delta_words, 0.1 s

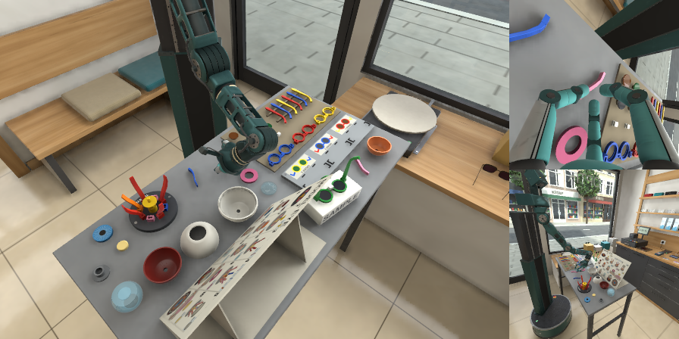R -85 717 673, -26 69 67, 68 -36 64, 20, tips 0 -18 153, 16 9 152, -16 9 153. Base. Camera 759, 1 75 66, 100 -1 0

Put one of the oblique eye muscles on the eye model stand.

R down 7 tipaway 0 close 1i499500501m499501500
